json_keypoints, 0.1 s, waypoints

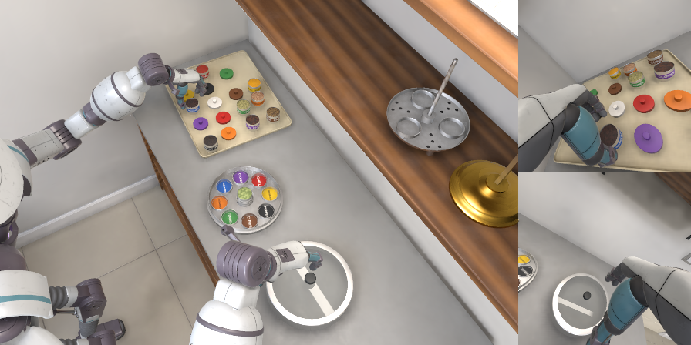R 707 -294 271, 0 0 -100, 100 0 0, 119, tips 21 -14 152, 30 130 154, 6 130 155. L 713 533 77, 0 1 -100, -90 -43 -1, 69, tips 21 -13 153, 30 -102 155, 5 -103 155. Base. Camera 490 -639 1353, 21 50 -84, 92 -40 0
{"right": {"points": [706.9, -294.3, 391.2, 637.4, -294.3, 271.2, 776.4, -294.3, 271.3], "thumb": [21.3, -13.5, 151.9], "index": [30.0, 129.5, 153.6], "middle": [5.7, 130.2, 154.5]}, "left": {"points": [712.2, 532.4, 196.5, 672.4, 513.9, 76.3, 752.9, 552.2, 76.8], "thumb": [21.0, -13.0, 153.4], "index": [30.2, -102.4, 154.6], "middle": [5.5, -102.6, 154.7]}, "base": [0.0, 0.0, 0.000]}

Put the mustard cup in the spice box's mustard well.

{"right": {"points": [707.0, -294.1, 391.3, 637.6, -294.2, 271.2, 776.6, -294.2, 271.3]}, "left": {"points": [711.7, 532.3, 184.5, 675.4, 515.7, 64.2, 749.1, 550.7, 64.8], "thumb": [21.0, -18.0, 153.4], "index": [30.2, -96.9, 154.6], "middle": [5.5, -97.1, 154.7]}, "base": [-0.1, -0.1, 0.000]}
